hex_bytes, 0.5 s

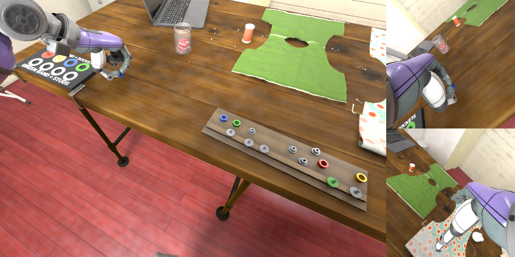R 421 44 239, 0 100 0, 20 0 98, 96, tips 15 -12 123, 21 106 124, 4 106 125, -13 107 122. L -192 303 387, 4 100 5, -59 7 -80, 0, tips 17 -37 106, 19 -54 108, 6 -43 70, -10 -41 62. Base. Head 11 55. Camera 355, 0 82 57, 100 0 0

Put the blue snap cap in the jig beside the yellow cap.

8008008008008008000008008008008008008008008008008008008002248AC7FA7EF7F065BFFF800800800800800800800800800800800800800800800800800
